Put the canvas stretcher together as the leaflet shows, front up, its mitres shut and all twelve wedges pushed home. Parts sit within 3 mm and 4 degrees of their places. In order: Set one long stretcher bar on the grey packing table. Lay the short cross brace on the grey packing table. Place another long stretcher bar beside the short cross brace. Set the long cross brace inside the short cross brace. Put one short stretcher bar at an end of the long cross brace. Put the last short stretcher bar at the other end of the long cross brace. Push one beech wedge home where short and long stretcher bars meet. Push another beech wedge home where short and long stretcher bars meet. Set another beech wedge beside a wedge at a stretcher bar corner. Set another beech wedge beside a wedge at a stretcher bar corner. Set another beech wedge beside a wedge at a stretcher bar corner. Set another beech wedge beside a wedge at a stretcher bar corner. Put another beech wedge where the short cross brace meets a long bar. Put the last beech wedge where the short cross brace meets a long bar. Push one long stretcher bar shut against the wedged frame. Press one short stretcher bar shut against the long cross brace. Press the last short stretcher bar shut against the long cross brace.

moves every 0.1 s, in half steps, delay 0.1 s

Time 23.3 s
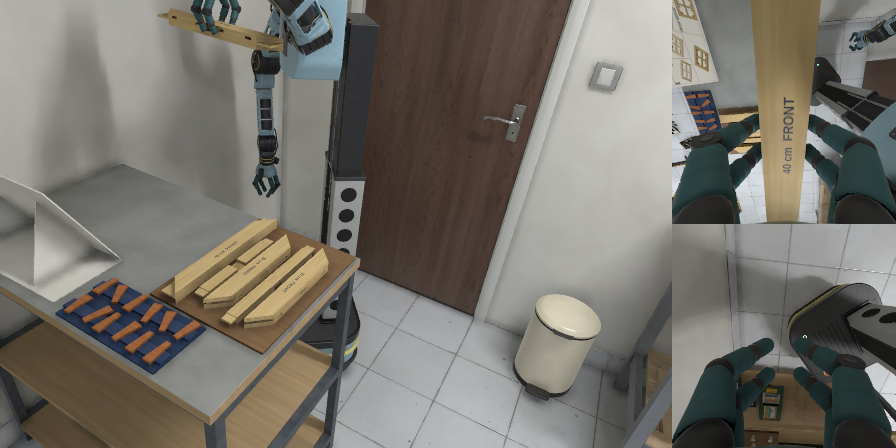C533 R445754700500600500589500454020t519482631i519518631m481518631r481482631e444625721 L421568573500600500562500578039t519527630i519472631m481472631r481527631e461534517

B517487452
B511491468
hold
hold
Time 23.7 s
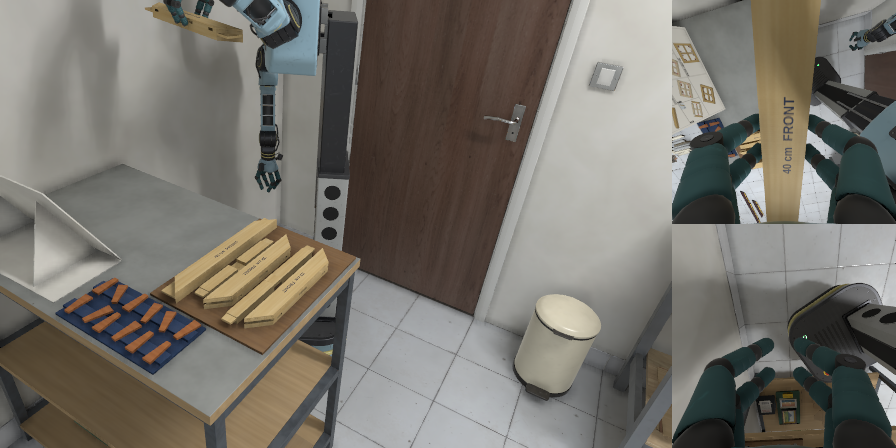C533 R446754710501600500582499443020t519482631i519518631m481518631r481482631e448625730 L406568589500600500571500570039t519527630i519472631m481472631r481527631e444534524

hold
hold
hold
L495498506
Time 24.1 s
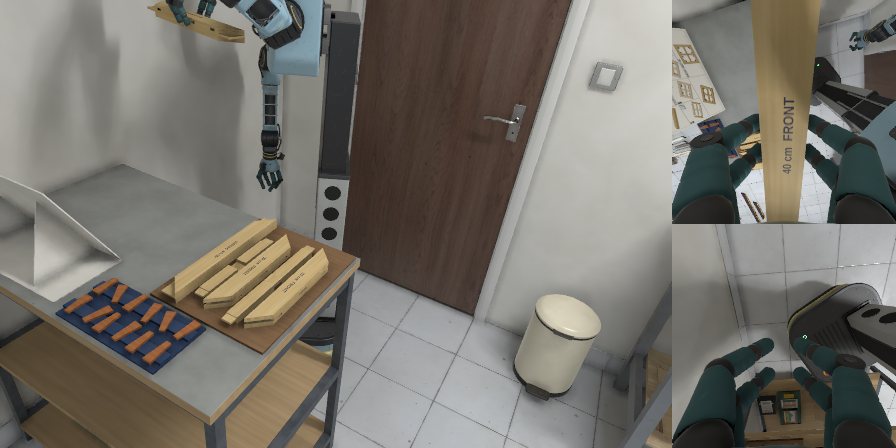C533 R447754709500600500582500443020t519482631i519518631m481518631r481482631e447625729 L408568587500600500571500570039t519527630i519472631m481472631r481527631e444534524

hold
hold
R504498498
hold
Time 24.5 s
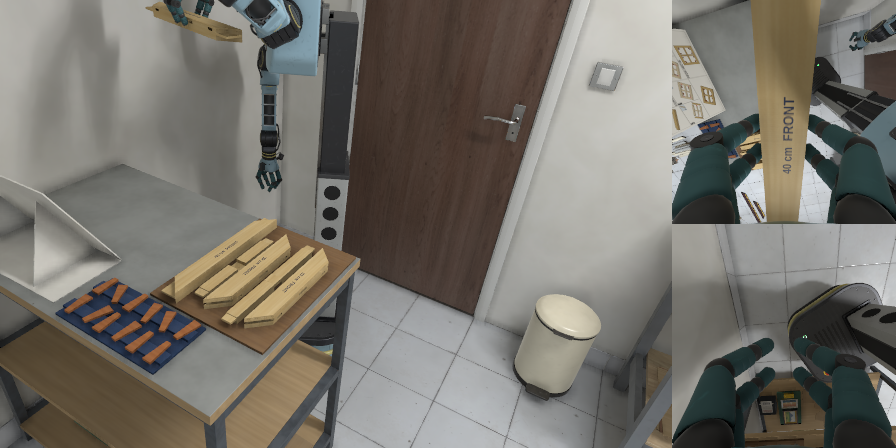C533 R447754710500600500582500443020t519482631i519518631m481518631r481482631e447625729 L407568587500600500571500570039t519527630i519472631m481472631r481527631e444534524

hold
hold
hold
L482528480
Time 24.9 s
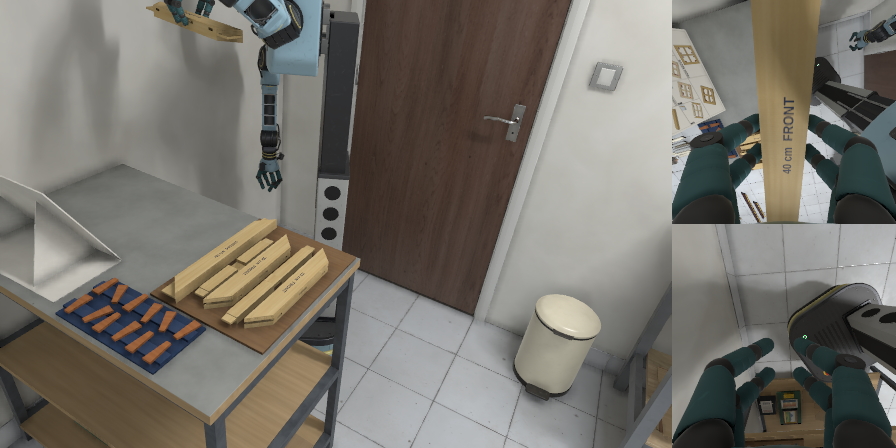C533 R447754710500600500582500443020t519482631i519518631m481518631r481482631e447625729 L407568587500600500571500570039t519527630i519472631m481472631r481527631e444534524

L462560460
L448588444
L442600439i500531487m500531487r500471488
L444606442
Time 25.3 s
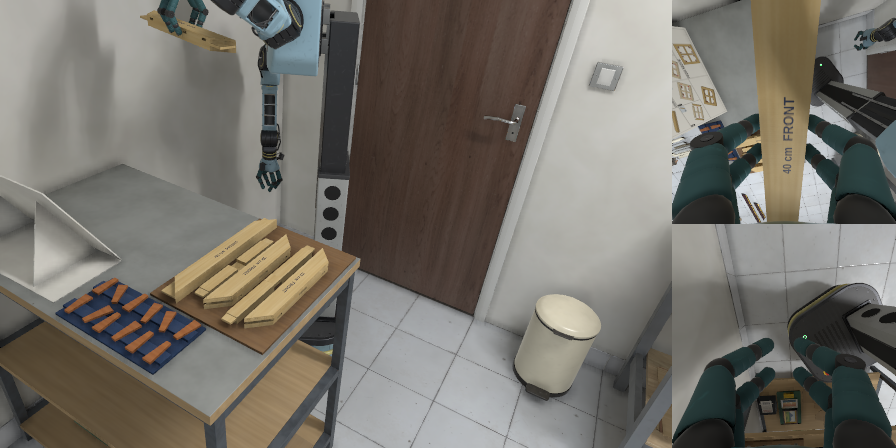C533 R447754710500600500582500443020t519482631i519518631m481518631r481482631e447625729 L402575582500600500571499570039t519527630i519473631m481472631r481527631e444539521

L446608444
L450608446t500481495i500531487m500532487r500469488
L451610448
L455608453t500480495i500532486m500533486r500468487e497542490
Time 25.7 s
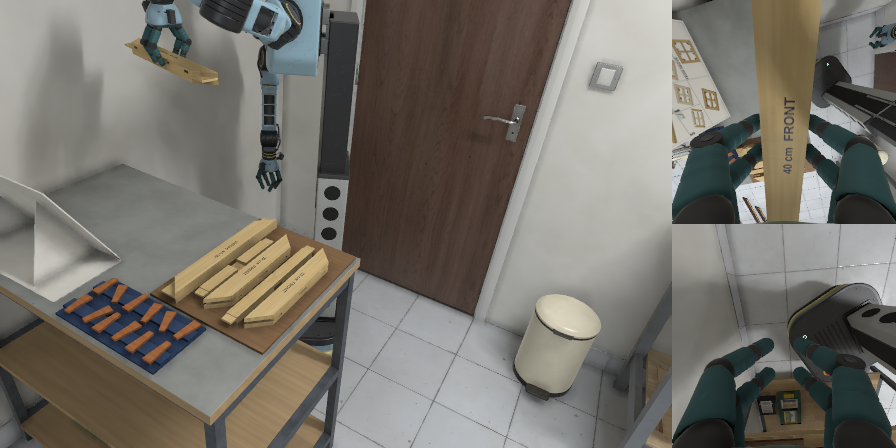C533 R447754710500600500582500443020t519482631i519518631m481518631r481482631e447625729 L392595572501600501571499570039t519528630i519473631m481473631r481527631e445549517

L460600457e497530494
L473570471e496518498
L486538484
Li500531487m500531487r500469488
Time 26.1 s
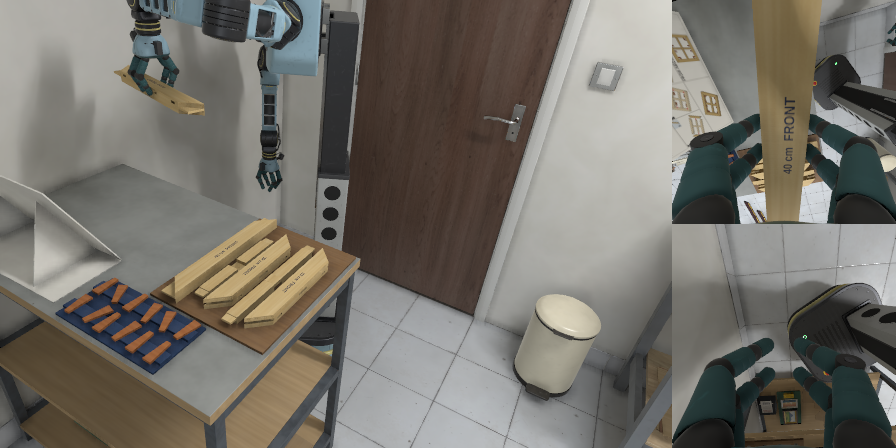C533 R447754709500600500582500443020t519482631i519518631m481518631r481482631e447625729 L385611565501600500571499570038t519528631i519473631m481473631r481527631e444553516

L502500500
Lt500481495i500530488r500470488
hold
Li500529488m500530488
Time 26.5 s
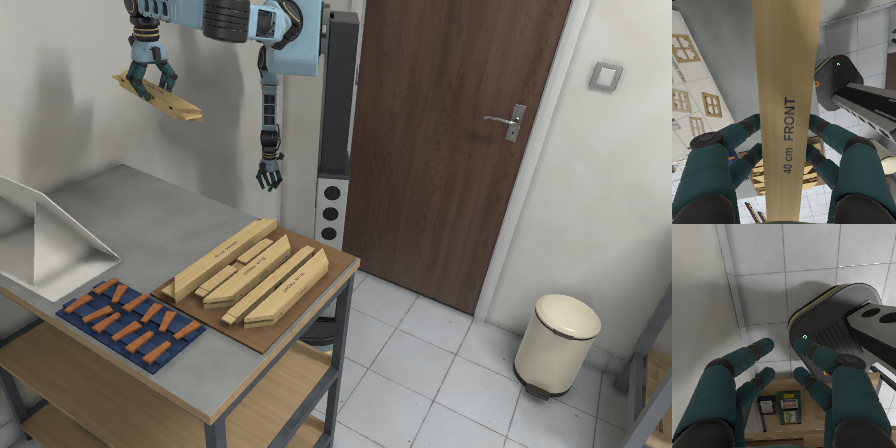C533 R447754710500600500582500443020t519482631i519518631m481518631r481482631e447625729 L385611565500600500571500570039t519528631i519473631m481473631r481528631e444553516

hold
hold
L504496504
hold
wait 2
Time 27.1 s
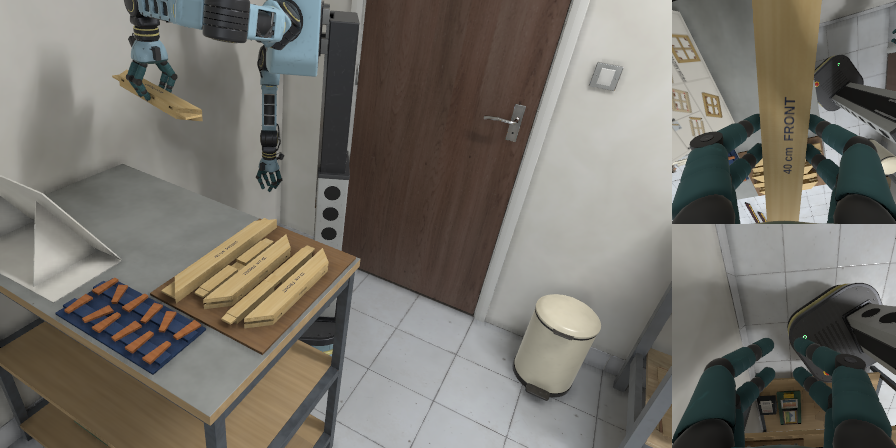C533 R447754710500600500582500443020t519482631i519518631m481518631r481482631e447625729 L385611565500600500571500570039t519528631i519473631m481473631r481528631e444553516

L502498500
hold
B504498500
B514492499
B527485498
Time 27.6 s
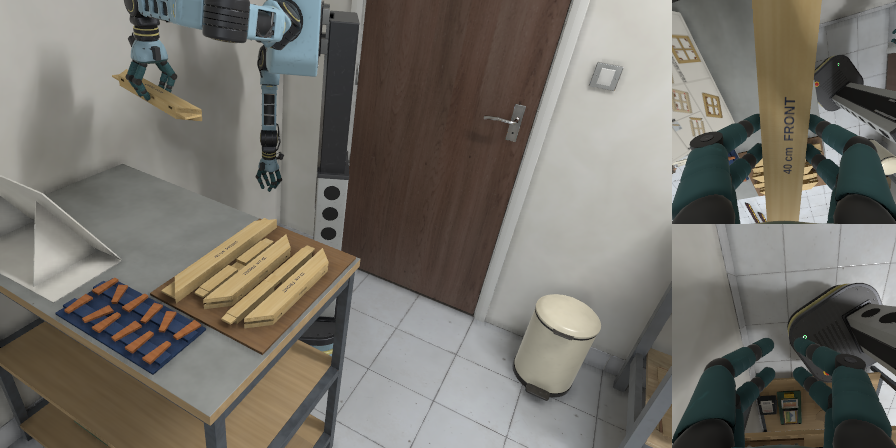C533 R445753710500600500582500443020t519482631i519518631m481518631r481482631e445625731 L384611566500600501571500570039t519528631i519473631m481473631r481528631e441553518

B533481498
B531482498
B520489499
hold
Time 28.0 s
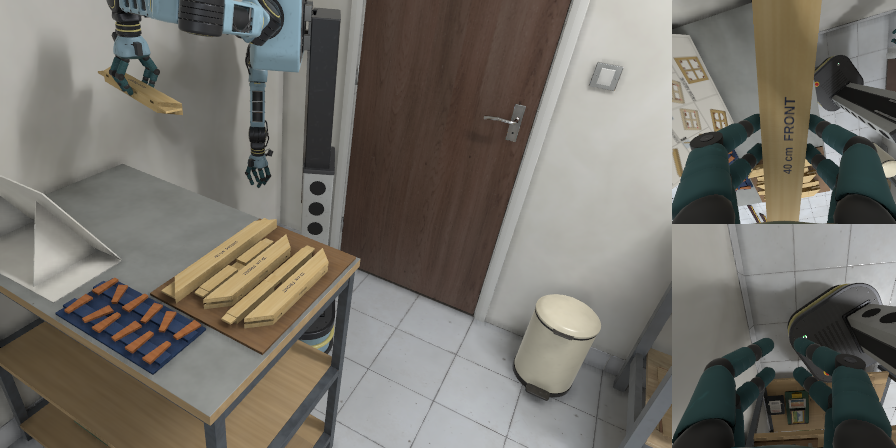C533 R431754719501600499582499443020t519482631i519518631m481518631r481482631e433625738 L367612576501600500572500570039t519528631i519473631m481473631r481528631e429553525

hold
hold
hold
hold
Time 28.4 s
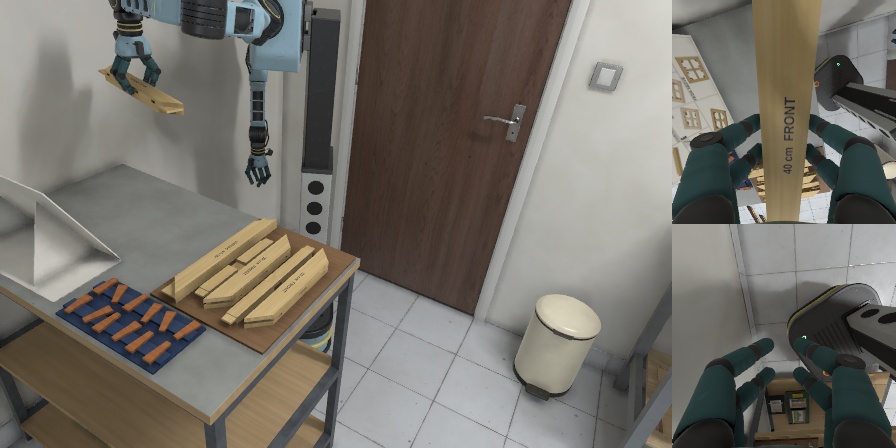C533 R434753717500600500582500443020t519482631i519518631m481518631r481482631e434625738 L372611573499600501572500570039t519528631i519473631m481473631r481528631e429553525

hold
hold
hold
hold
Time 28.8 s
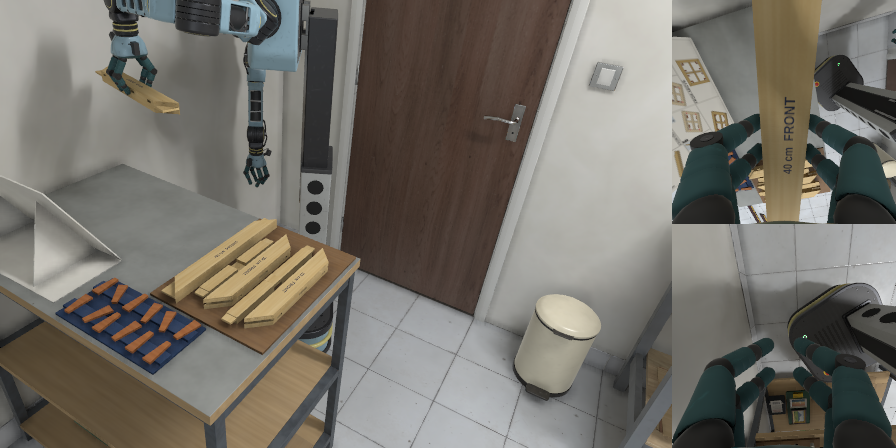C533 R433754718501600500582499443020t519482631i519518631m481518631r481482631e433625738 L369612574500600500572500570039t519528631i519473631m481473631r481528631e429553525

hold
hold
hold
hold
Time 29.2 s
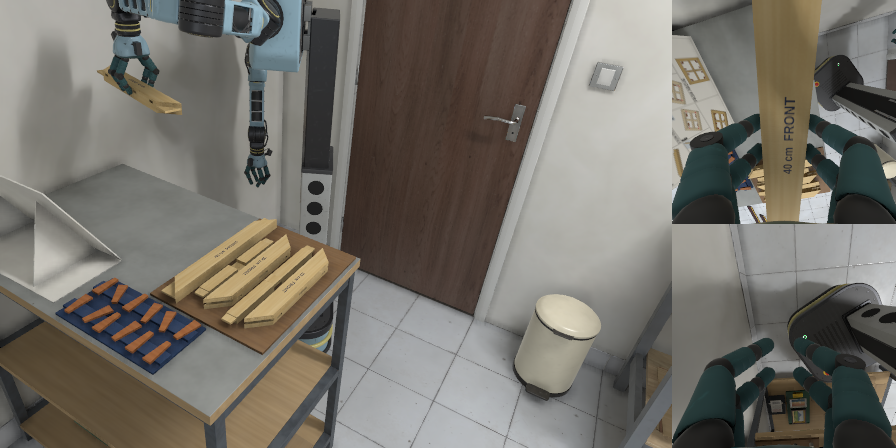C533 R433754718500600500582500443020t519482631i519518631m481518631r481482631e433625738 L370611574500600500572500570039t519528631i519473631m481473631r481528631e429553525

hold
hold
hold
hold
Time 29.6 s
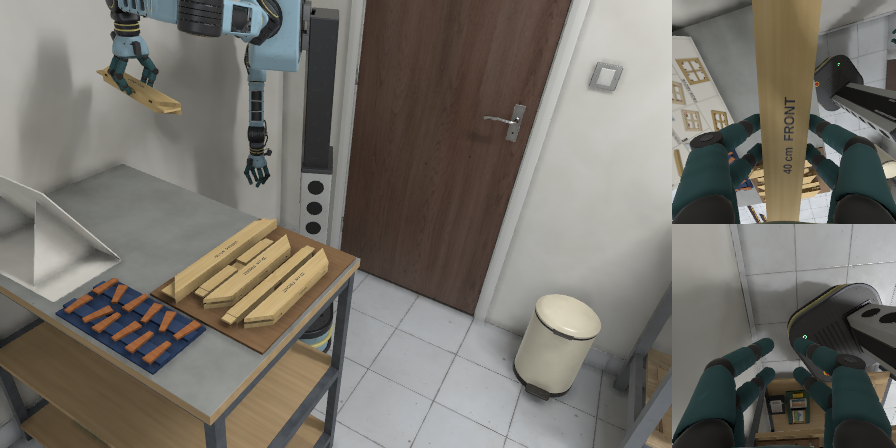C533 R433754718500600500582500443020t519482631i519518631m481518631r481482631e434625738 L370611574500600500572500570039t519528631i519473631m481473631r481528631e429553525

hold
hold
R502504500 L502502502
R502516500e500518500 L504514500e500516500
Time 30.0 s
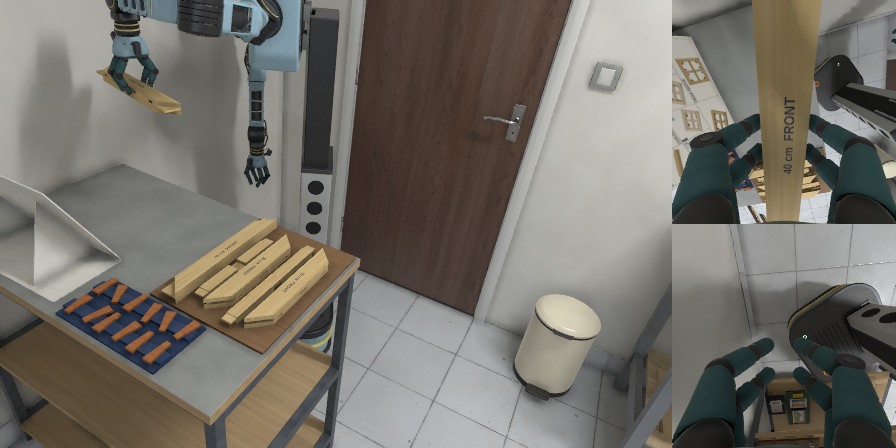C533 R433754718500600500582500443020t519482631i519518631m481518631r481482631e434625738 L370612574500600500572500570039t519528631i519473631m481473631r481528631e429553525

R502536500e500536500 L504534500e500534500
R502554500e500554496 L504552500e500552500
R502566502e501562488 L502564502e498558500
R502564502e501562488 L502562502e498558500
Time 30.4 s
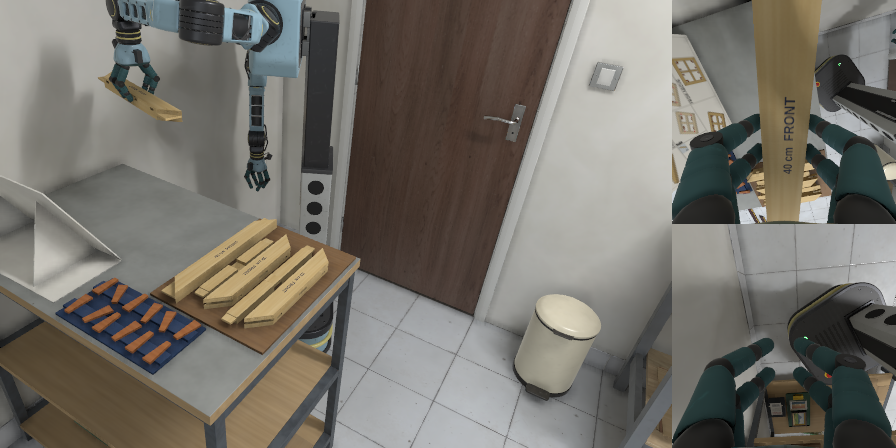C533 R433761718500600500582500443020t519482631i519518631m481518631r481482631e434632737 L370619574500600500572500570039t519528631i519473631m481473631r481528631e429560525

R500558500e501556494 L502556502e498554500
R500550500e500552504 L502546500e500552500
R500538500e496542516 L504534500e500548500
hold
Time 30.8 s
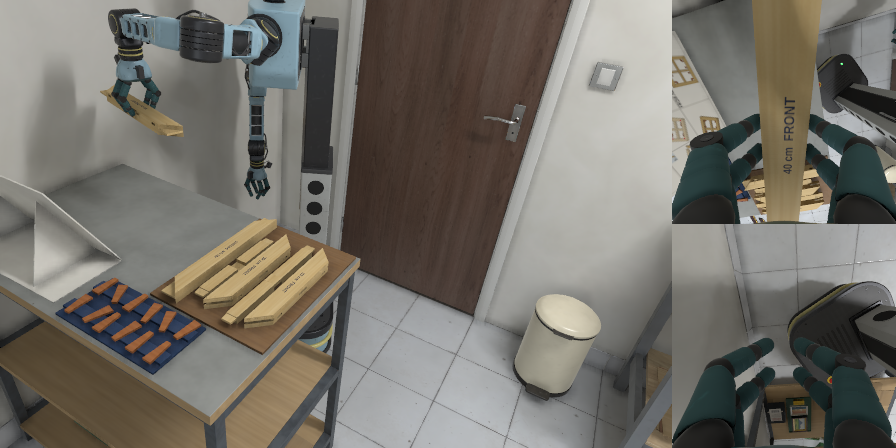C533 R433770718500600500582500443020t519482631i519518631m481518631r481482631e434641736 L370628574500600500572500570039t519528631i519473631m481473631r481528631e429569525

hold
hold
hold
hold
L528522485500496500500
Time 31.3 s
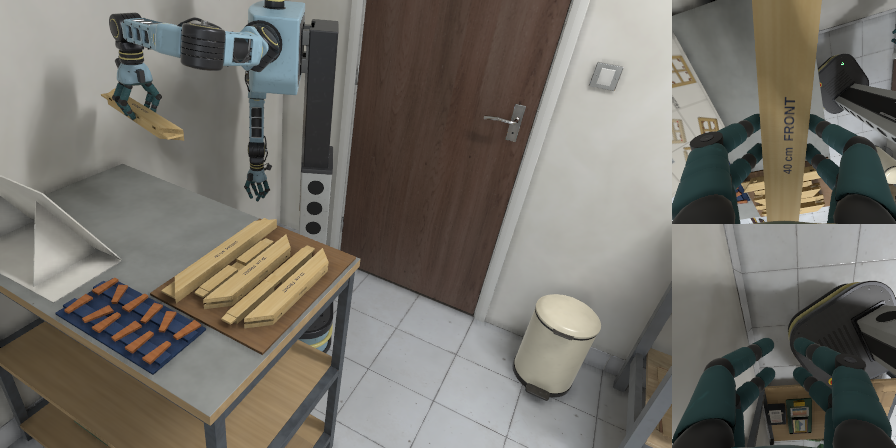C533 R433771718500600500582500443020t519482631i519518631m481518631r481482631e434642738 L370629574500600500572500570039t519528631i519473631m481473631r481528631e429571525

L552544467500494500500
L573562456500492500500
L582568451500492500500
L584570449500490500500
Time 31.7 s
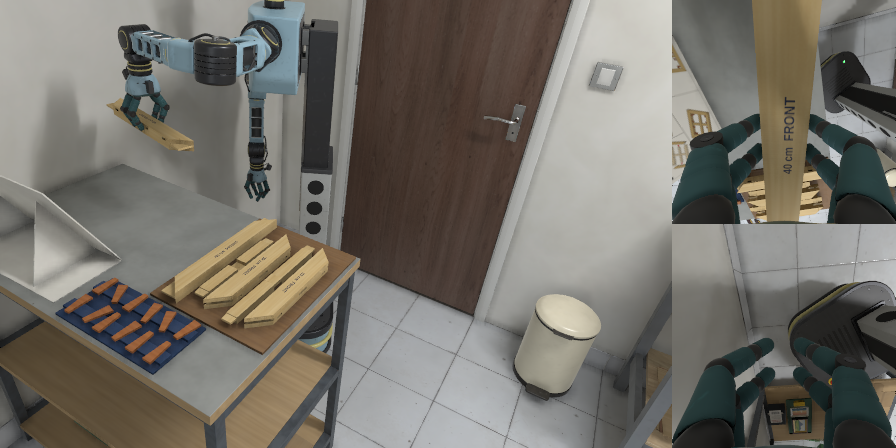C533 R433771718500600500582500443020t519482631i519518631m481518631r481482631e434642738 L380637568500600500569500572039t519528631i519473631m481473631r481528631e440582521

L582570451500490500500
L582570451498490500500
L582570451498490498500
L584572451498490498500e624588544
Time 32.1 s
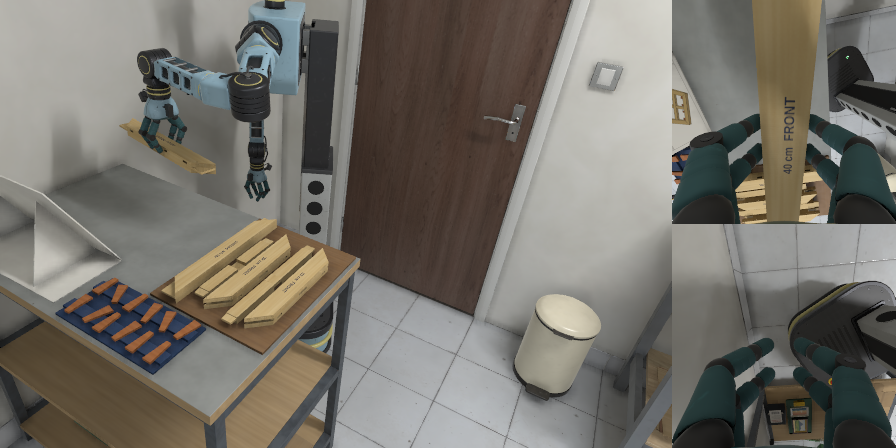C533 R433771718500600500582500443020t519482631i519518631m481518631r481482631e434642738 L391648560499600501565500576039t519528631i519473631m481473631r481528631e455595521

L581572455498490498500e618584557
L569576477498490500500e595552549
L549580507498488500500e555520528
L520574542498490500500e500498500
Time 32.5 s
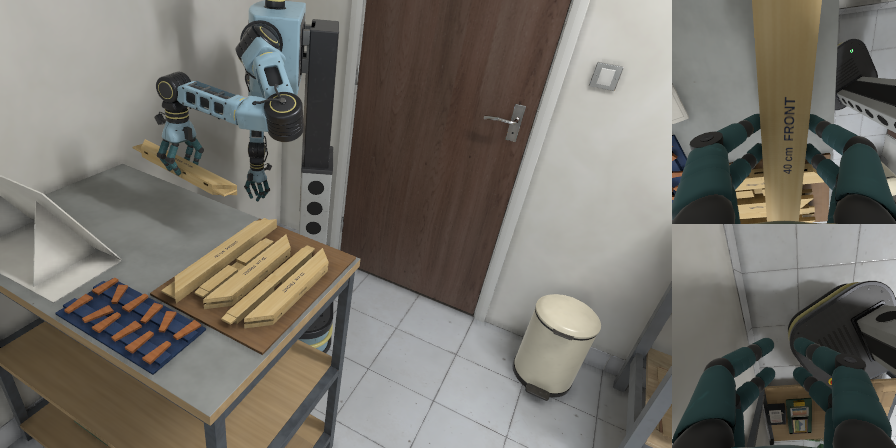C533 R433771718500600500582500443020t519482631i519518631m481518631r481482631e433642738 L404662554500600501560500580039t519528631i519473631m481473631r481528631e476609530

L493564568498492500500
L477554582500494500500
L470550589502494500500
L470548587502492500500e378482473
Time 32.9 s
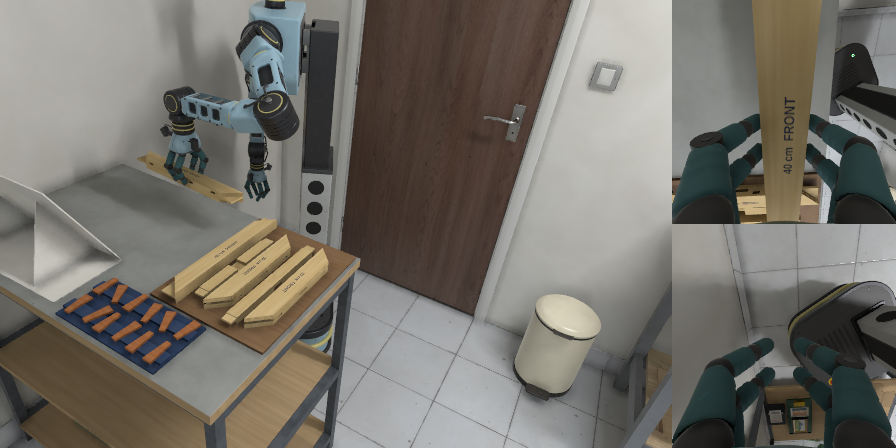C533 R433771718500600500582500443020t519482631i519518631m481518631r481482631e434642737 L402672565500600500557500582039t519528631i519473631m481473631r481528631e469608527

L471546581500492500500e402526497
L471546579500492500500
L469546583502492502500
L471548583
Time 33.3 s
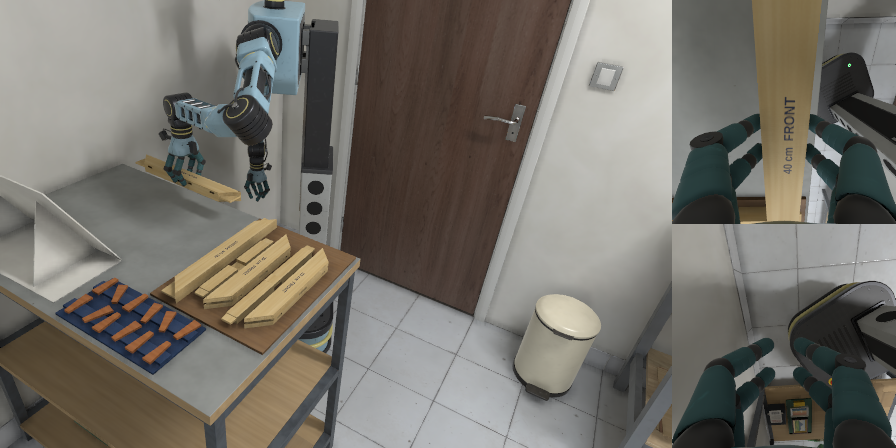C533 R433771718500600500582500443020t519482631i519518631m481518631r481482631e433642738 L396681579501600499553500585039t519528631i519473631m481473631r481528631e451616528

L474550576502496502500
R502500500 L482550552
L491548529
L499534510
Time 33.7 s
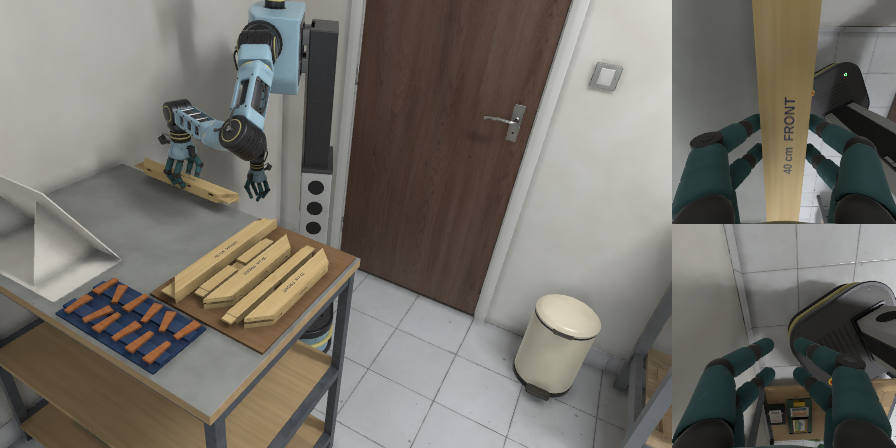C533 R433771718500600500582500443020t519482631i519518631m481518631r481482631e434642738 L393690589500600500551500586039t519528631i519473631m481473631r481528631e447629536

L502518502
L502506500
hold
hold
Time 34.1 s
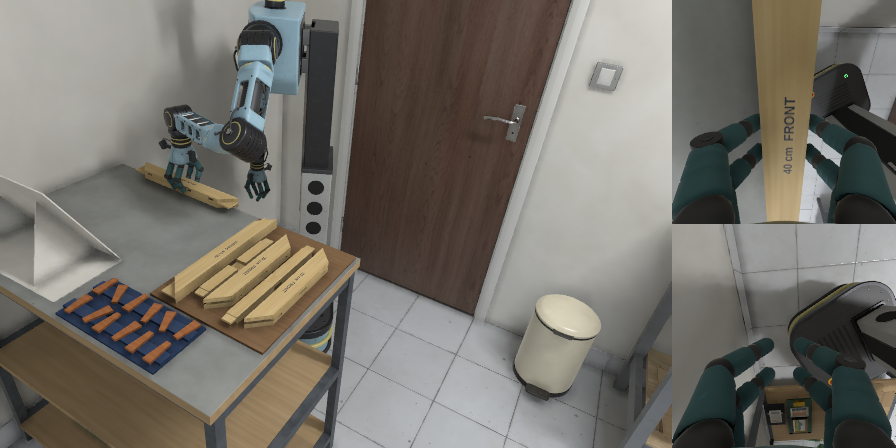C533 R433771718500600500582500443020t519482631i519518631m481518631r481482631e434642738 L393692590500600500551500586039t519528631i519473631m481473631r481528631e448629537

hold
L502504500
L502510500498498500500
L502516500
L502516500
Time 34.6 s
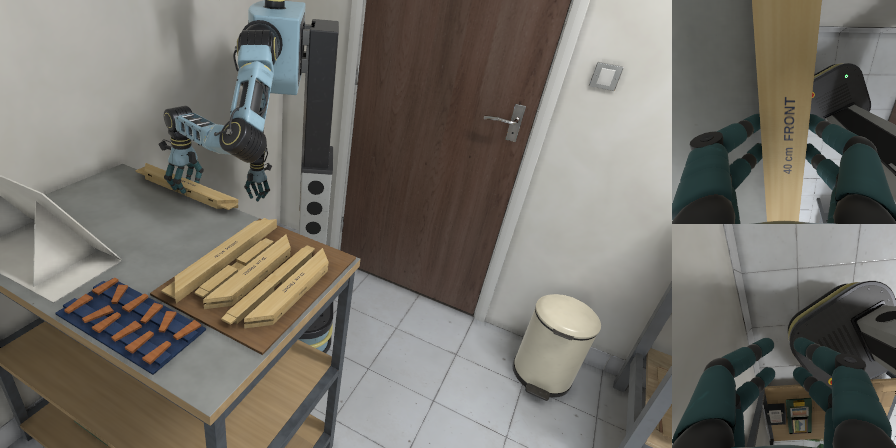C533 R433771718500600500582500443020t519482631i519518631m481518631r481482631e434642738 L392694589500600500551500586039t519528631i519473631m481473631r481528631e448630538

L502512502
hold
L502500500500500500500
L502498500
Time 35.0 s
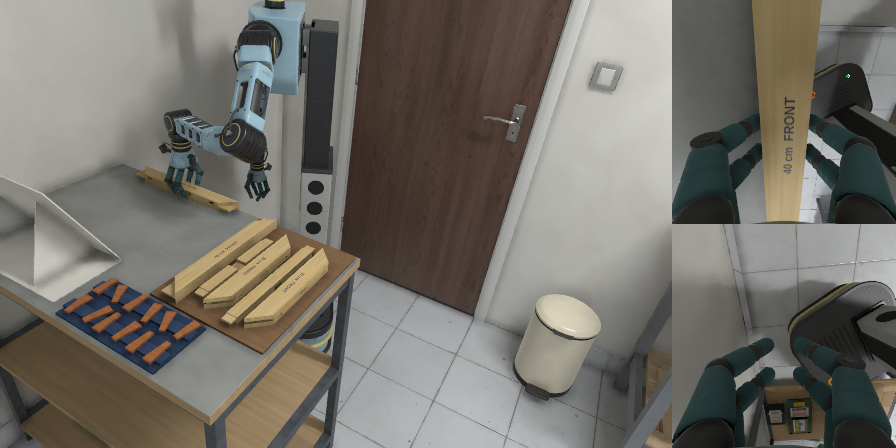C533 R433771718500600500582500443020t519482631i519518631m481518631r481482631e434642738 L392696590500600499550500586039t519528631i519473631m481473631r481528631e448631538

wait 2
Le491492493
L502498502e468470476
Le447450466
Le438436463
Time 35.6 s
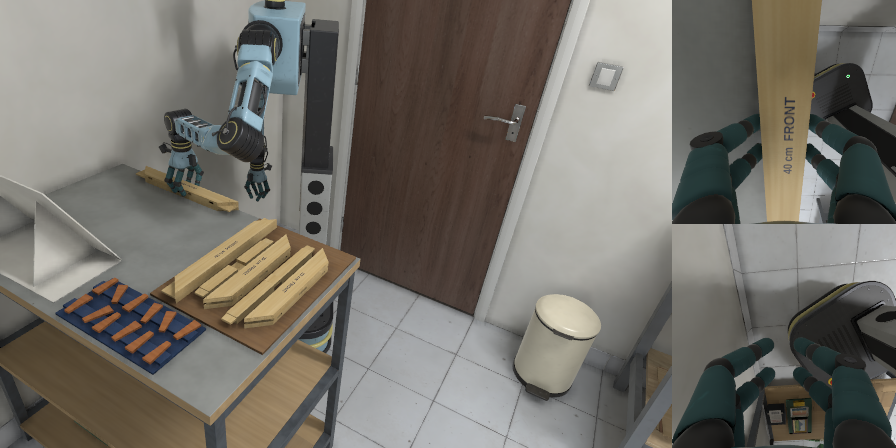C533 R433771718500600500582500443020t519482631i519518631m481518631r481482631e434642738 L392696590500600499551501586039t519528631i519473631m481473631r481528631e444627536

Le439434467
Le443436474
Le444440480
Le449444484
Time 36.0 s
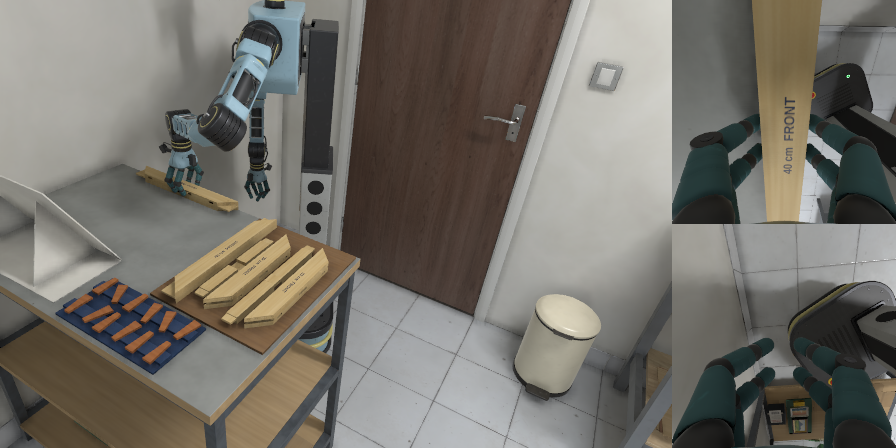C533 R433771718500600500582500443020t519482631i519518631m481518631r481482631e434642737 L392696590500600499551501586039t519528631i519473631m481473631r481528631e434617531

Le453448489
Le454450493
L502498498e454450497
Le456454501
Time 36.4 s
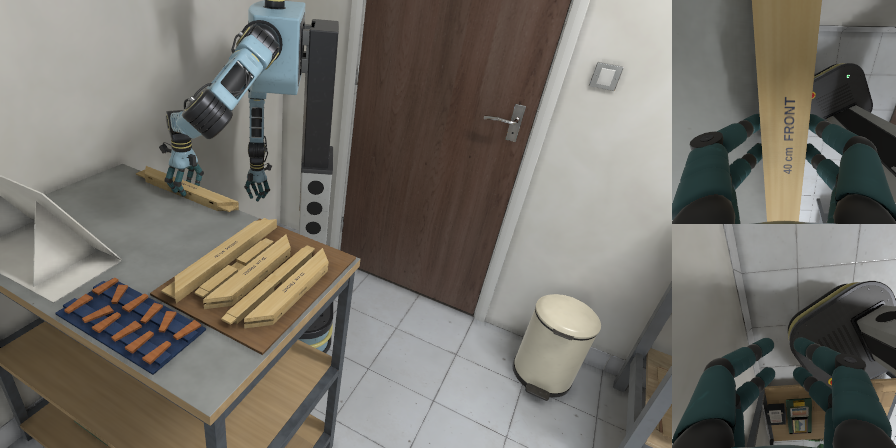C533 R433771718500600500582500443020t519482631i519518631m481518631r481482631e434642738 L392696590500600499551501586039t519528631i519473631m481473631r481528631e426609530

Le455452503
Le461460506
hold
hold
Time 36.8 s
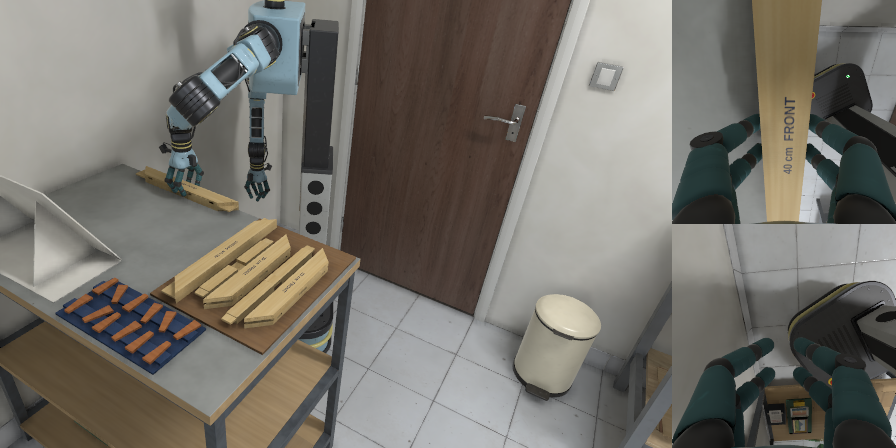C533 R433771718500600500582500443020t519482631i519518631m481518631r481482631e434642738 L392696590500600499550500586039t519528631i519473631m481473631r481528631e420602530

hold
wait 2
Lt500489497i500518494m500519494r500481494
Lt500498499i500503499m500503499r500497499
Lt500502500i500498500m500498500r500502500
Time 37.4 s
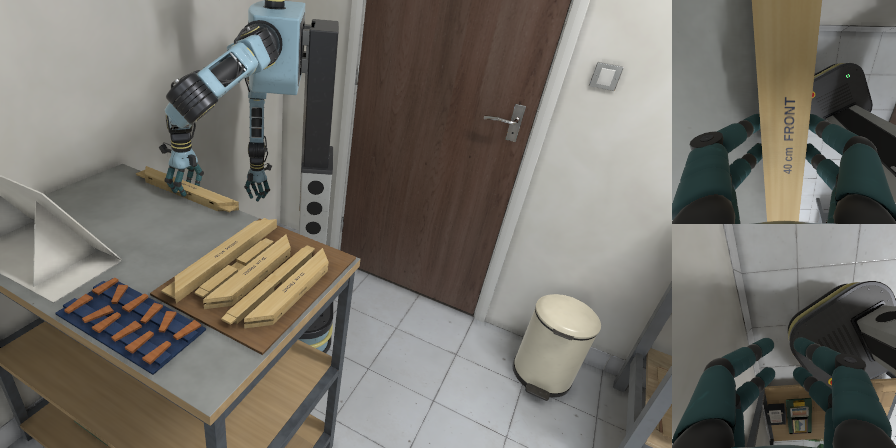C533 R433771718500600500582500443020t519482631i519518631m481518631r481482631e434642738 L392696590500600499550500586039t519528631i519473631m481472631r481528631e420602530

Lt500504500i500496500m500496500r500504500
Lt500506500i500494500m500494500r500506500
Lt500506500i500494500m500494500r500506500
L502500500t500503500m500496500r500504500
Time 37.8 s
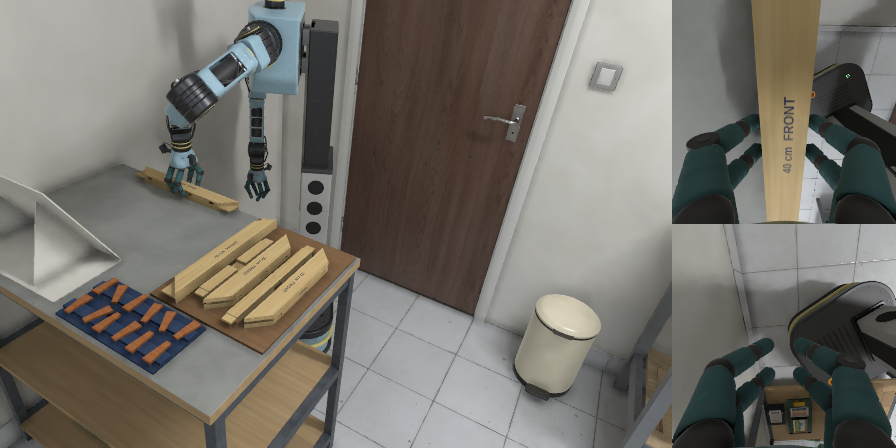C533 R433771718500600500582500443020t519482631i519518631m481518631r481482631e434642738 L392696590500600499550500586049t519533631i519468631m481468631r481532631e420602530

Li500498500
hold
hold
L502490500
L502468500
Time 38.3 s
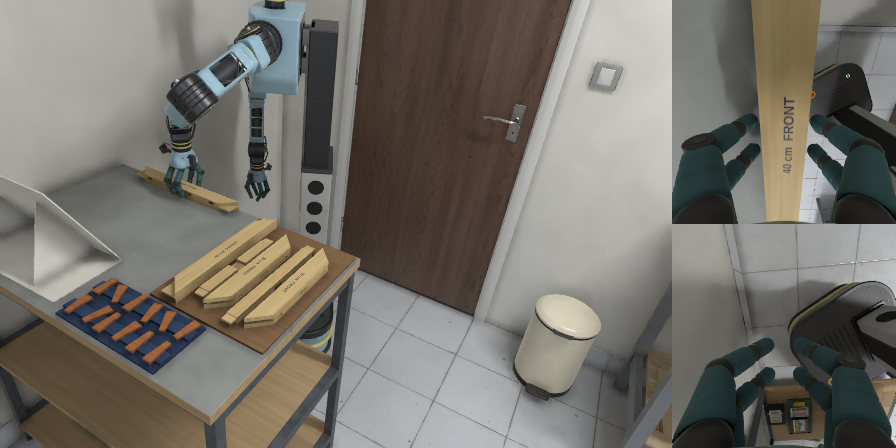C533 R433771718500600500582500443020t519482631i519518631m481518631r481482631e434642738 L393696590500600499550500586054t519535631i519465631m481465631r481535631e420602530

L507448491500496500500
L517440470500488500500
L529444441500476500500
L541458416500464500500
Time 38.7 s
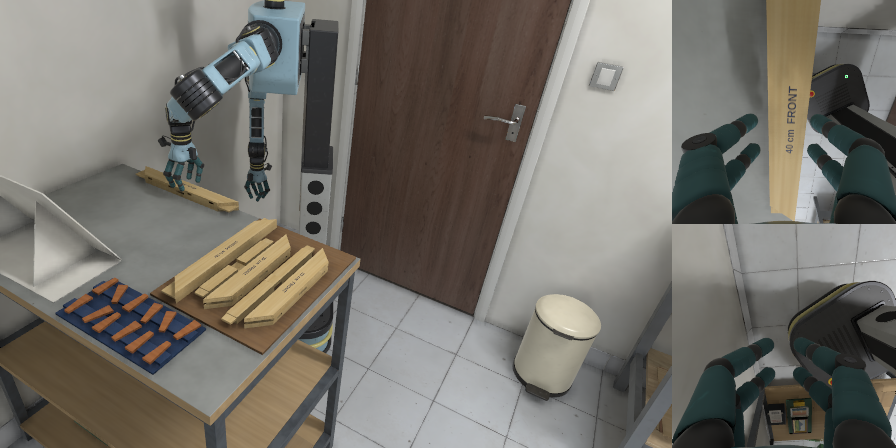C533 R433771718500600500582500443020t519482631i519518631m481518631r481482631e434642738 L394687586500600499546500589054t519535631i519465631m481465631r481535631e426597526

L549468399500458500500
L554478391500454500500
L556482389498452498500
L556484389498452498500
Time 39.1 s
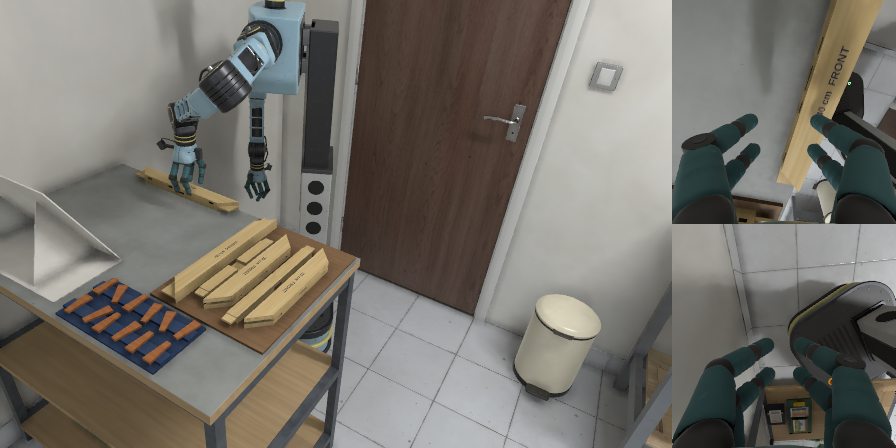C533 R433771718500600500582500443020t519482631i519518631m481518631r481482631e434642738 L402683569500600500522500597054t519535631i519465631m481465631r481535631e446588520

L554486389498452500500e621448501
L555488387500452500500e615452513
L555490387500452500500e605458519
L557492387500452500500e594460524
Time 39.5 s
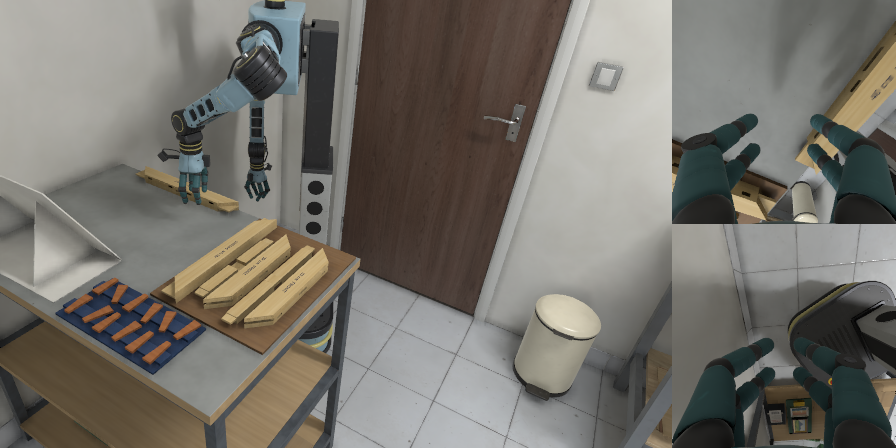C533 R433771718500600500582500443020t519482631i519518631m481518631r481482631e434642738 L411681550500600500495500600054t519535631i519465631m481465631r481535631e465580521

L555492387498452500500e580466527
L554492389498452500500e569472528
L555494387498452500500
L555496387498454500500
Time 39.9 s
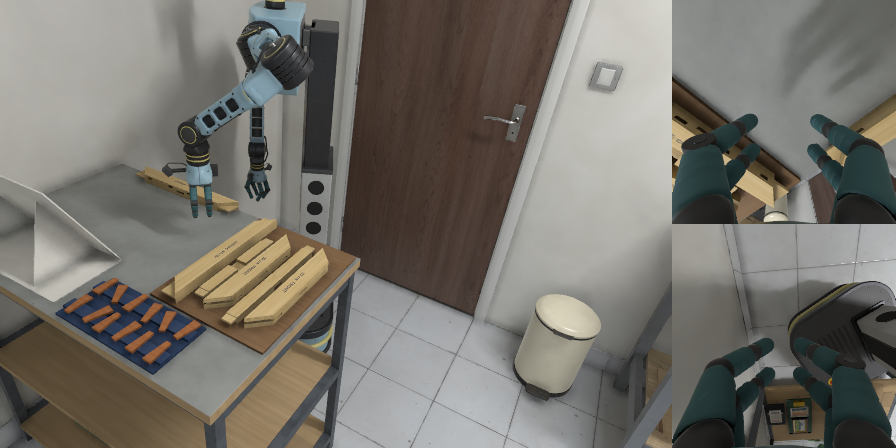C533 R433771718500600500582500443020t519482631i519518631m481518631r481482631e434642738 L420680532500600500468500595054t519535631i519465631m481465631r481535631e478575526

L555498387498454500500
L554498389498452500500e534494518
L555500387498452500500
L554502389498452500500
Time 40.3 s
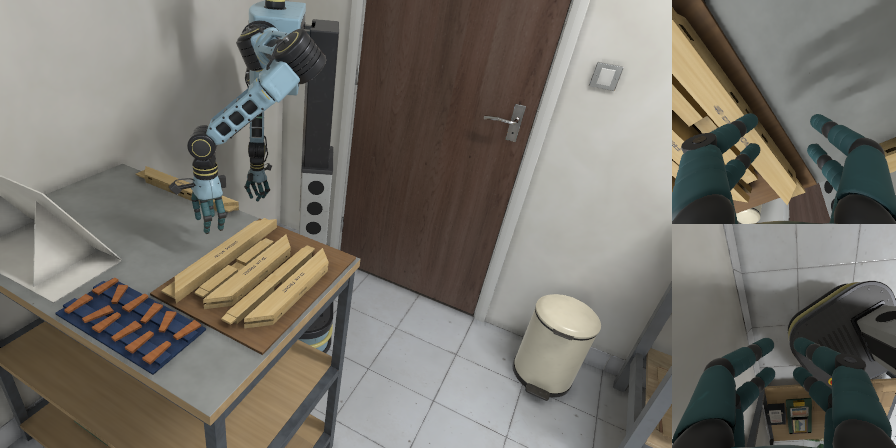C533 R433771718500600500582500443020t519482631i519518631m481518631r481482631e434642738 L429680513500600500444500583054t519535631i519465631m481465631r481535631e483573529

L554504389498452500500
L554506389498452500500e508520501
L552508389498454500500e500526496
L554516391498454500500
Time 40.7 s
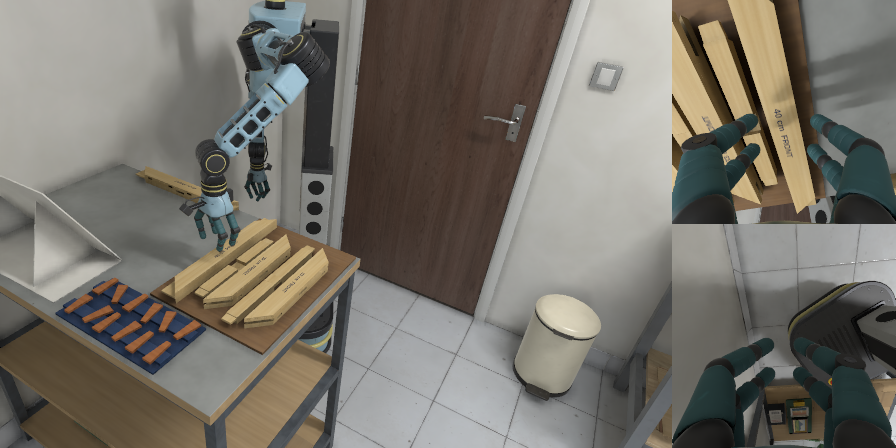C533 R433771718500600500582500443020t519482631i519518631m481518631r481482631e434642738 L438681495500600500424500565054t519535631i519465631m481465631r481535631e484576529

L546520406498460500500
L531514439
hold
L505500492498496500500
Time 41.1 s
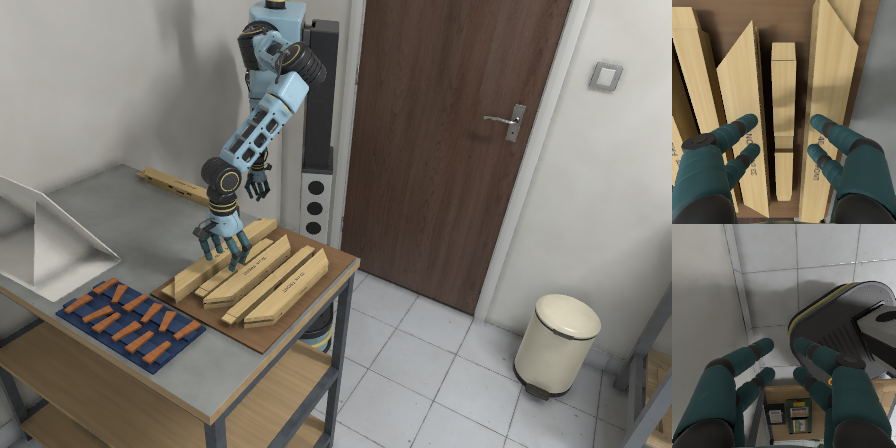C533 R433771718500600500582500443020t519482631i519518631m481518631r481482631e434642738 L444683483500600501414500551054t519535631i519465631m481465631r481535631e482579528

hold
L500500502
L500500500t500497500i500503500m500503500r500497500
L509496489493500489500t500495500i500505500m500505500r500495500
